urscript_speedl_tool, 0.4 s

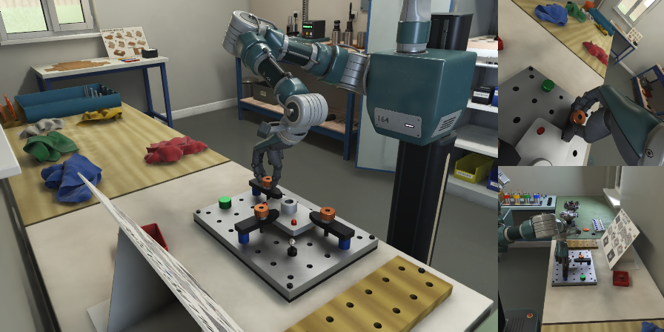R 31 420 848, -2 100 -1, -62 -1 78, 24, tips 12 27 124, 25 65 125, 6 67 125, -10 43 56, -22 42 51. Base. Camera 484, -2 41 91, 100 4 0

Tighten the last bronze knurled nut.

speedl(in_tool([0.000, 0.000, 0.000, 0.00, 0.00, 0.00]), a=5)
rq_move(228)
set_thumb([-0.015, -0.059, 0.021])
set_index([0.008, 0.030, 0.009])
set_middle([0.001, 0.031, 0.013])
set_ring([0.000, 0.000, 0.000])
set_little([0.000, 0.000, 0.000])
set_base([0.000, 0.000, 0.000])
